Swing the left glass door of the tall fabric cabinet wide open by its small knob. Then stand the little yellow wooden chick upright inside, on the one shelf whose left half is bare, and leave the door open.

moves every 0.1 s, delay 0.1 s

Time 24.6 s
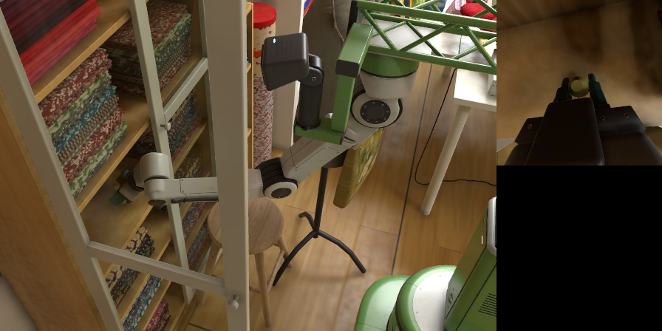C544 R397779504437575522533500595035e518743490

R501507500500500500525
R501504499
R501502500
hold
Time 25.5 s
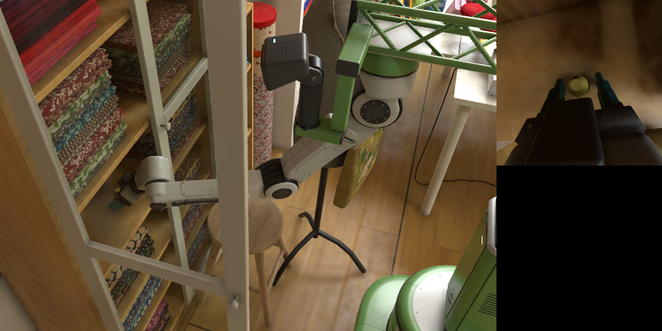C544 R398781504437575522533500595060e519743490

R505490498
R508484497
R512481496
R520481492
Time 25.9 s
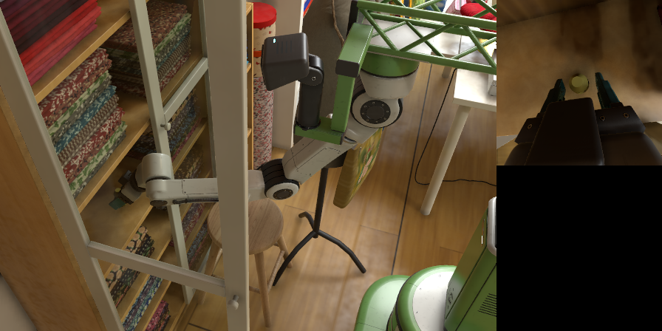C544 R401774502437575522532500595060e521745490

R530485488
R539496482500499499500
R544506477
R545510476500500498500
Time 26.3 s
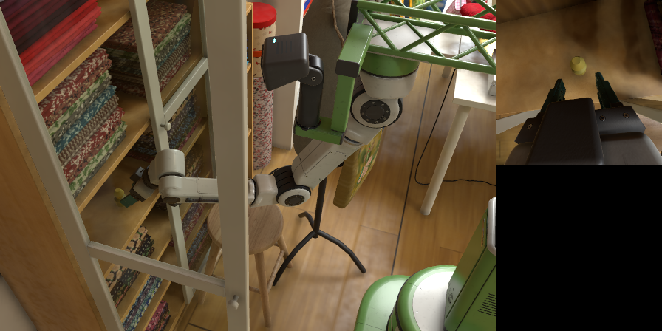C544 R417772496438575521532500595060e534752487

R543508478
R536506482500500499500
R528505486
R516503492500500499500
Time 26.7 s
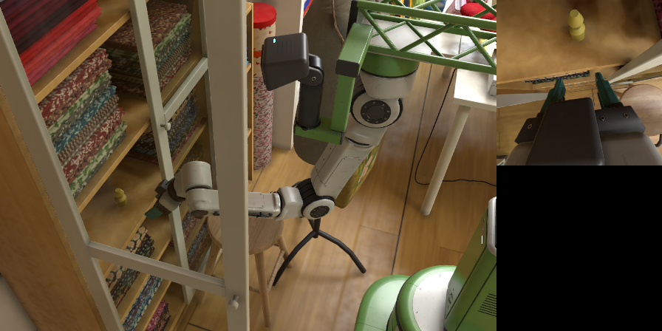C544 R433775488439576521532499595060e548757483

hold
hold
hold
hold
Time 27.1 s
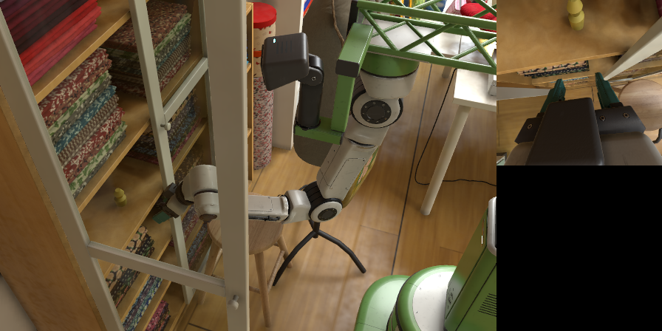C544 R434775488439577521532499595060e548757482

hold
hold
hold
hold
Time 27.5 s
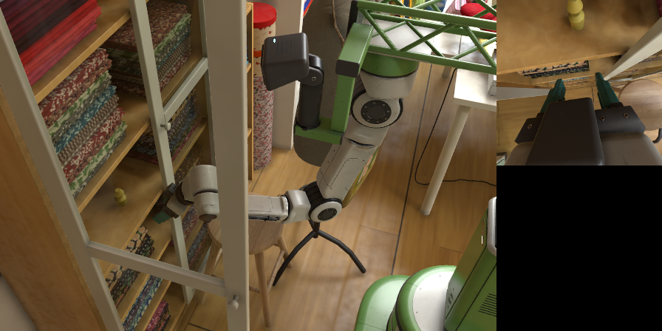C544 R434775488440577521532499595060e548757482

hold
hold
hold
hold
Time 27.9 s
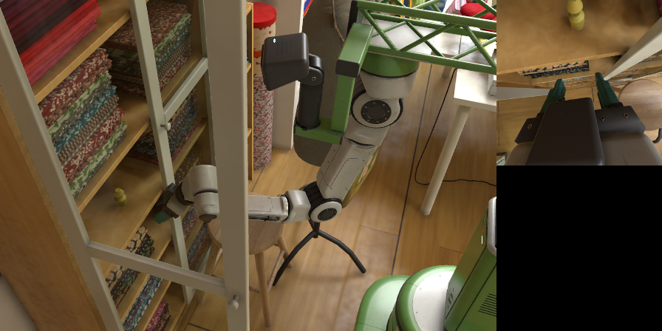C544 R434775488440577521532499595060e548757482

done
